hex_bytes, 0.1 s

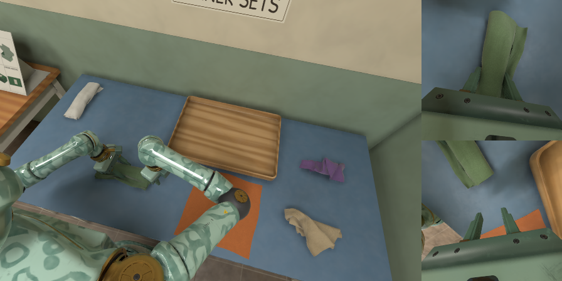R -147 771 312, 0 100 0, 56 0 83, 41. L -325 856 374, 42 90 -9, -23 1 -97, 46. Base. Camera 874, 4 85 53, 100 -5 0

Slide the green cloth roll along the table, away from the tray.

800800800800800800A008038077FF80A806806A0B800800800
